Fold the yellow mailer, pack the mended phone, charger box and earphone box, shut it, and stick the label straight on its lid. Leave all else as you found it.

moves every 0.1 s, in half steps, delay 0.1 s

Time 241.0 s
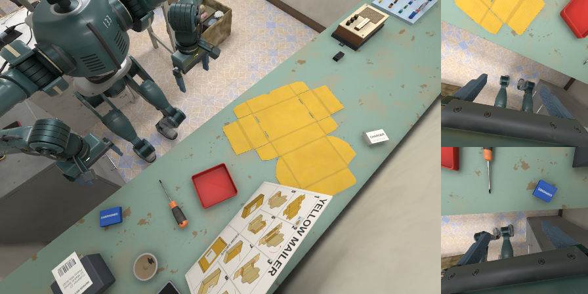C566 R404654295499600500438500421110e330610296 L472643371500600500439500421110e478600445

hold
R500494500 L500494500
R500482500e500482500 L500482500e500482500
R500470500e500468500 L500470500e500468500
R500468500e500464500 L500468500e502464500
R500478500e500476500 L500480500e502478500
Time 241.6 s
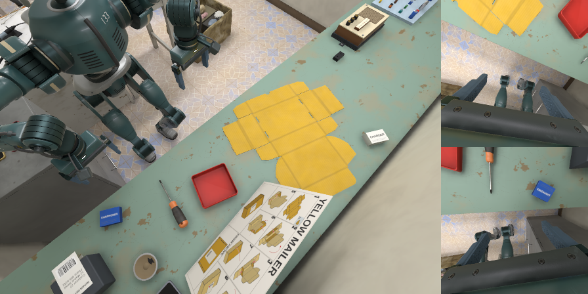C566 R404650295499600500438500421110e330607296 L472638371500600500439500421110e477596445

L500492500
hold
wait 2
R500500500
hold
L502500498498500498500
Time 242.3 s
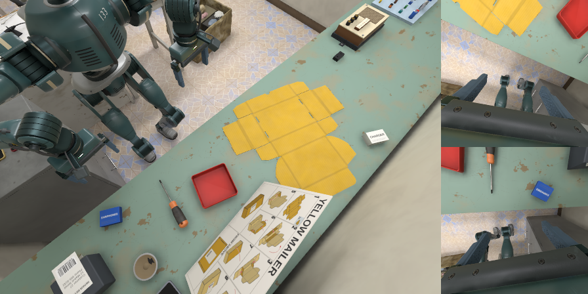C566 R404648295499600500438500421110e330604296 L472636371500600500439500421110e478593445

L506502494496502496500
L510504488494504494500
L514504482492506490500
L518504476490508486500
L522502472486510482500
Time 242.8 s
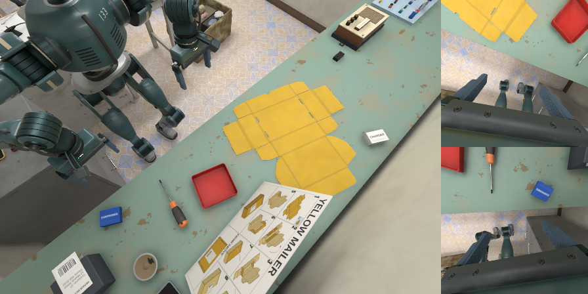C566 R404648295499600500438500421110e330604296 L475637368506600495436500423110e478594445

L526502466484514480500
L530498460482516476500
L530494454478518472500
L532488450476522468500e504510500
L532482448476526466500e506514500
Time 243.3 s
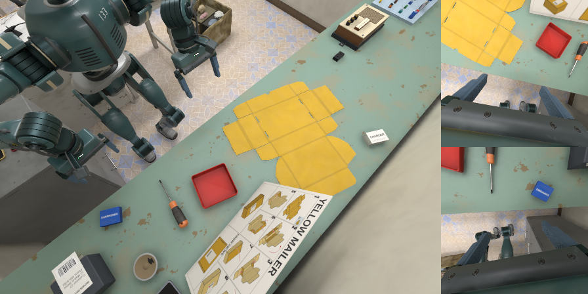C566 R404648295499600500438500421110e330604296 L482636358525594476426503433110e478594445

L528476442476528462500e504512500
L524466438474532458500e504508500
L516458434474536454500e504508500
L508448434472538452500e504510500
L496440434472542448500e504512500
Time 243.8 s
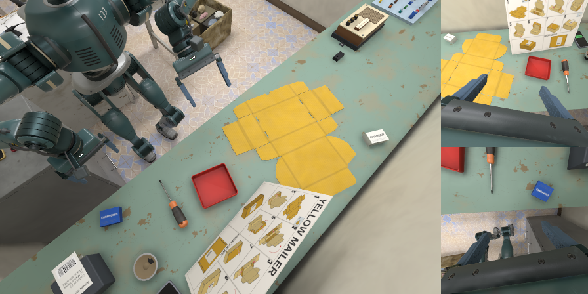C566 R404648295499600500438500421110e330604296 L489628341546571446413522455110e479597444

L484432436472544444500e504512500
L470426440474546440500e504512500
L460426450474546436500
L456428464472546436500
L452434480472548436500
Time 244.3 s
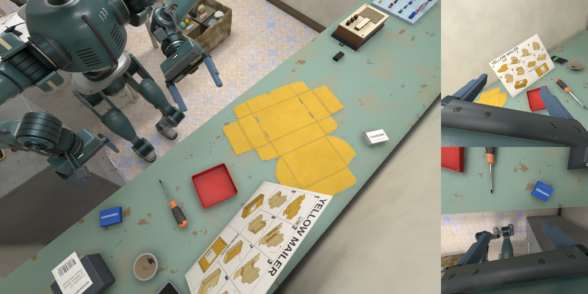C566 R404648295499600500438500421110e330604296 L482609326543528414423561482110e480600444

L446440496474548434500
L436448508476548430500
L426458520478546426500e510520534
L418474530480544422500e508518534
L412494540484544418500
